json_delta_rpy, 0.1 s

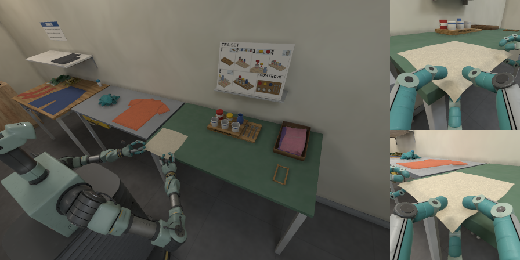R 537 -107 15, 70 71 0, 61 -61 -50, 25, tips 0 -21 147, 18 10 147, -18 10 147. L 533 107 14, 71 -70 0, -61 -62 50, 25, tips 0 20 147, 18 -11 147, -18 -11 147. Base. Camera 40 -754 892, 60 46 -66, 51 -85 -13

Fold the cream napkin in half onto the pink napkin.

{"right": {"grip": 0.12, "thumb": {"thumb_x": 0.0, "thumb_y": 1.2, "thumb_z": 0.4}}, "left": {"grip": 0.12}}
